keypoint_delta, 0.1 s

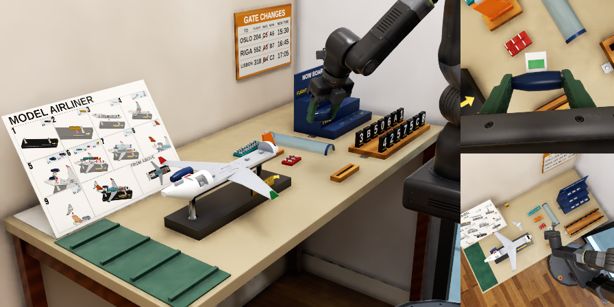R 236 440 1423, -18 91 37, 91 1 42, 62. Base. Camera 596, -1 36 93, 100 4 0

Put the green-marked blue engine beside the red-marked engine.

R473487469509501500488500497 B500500500
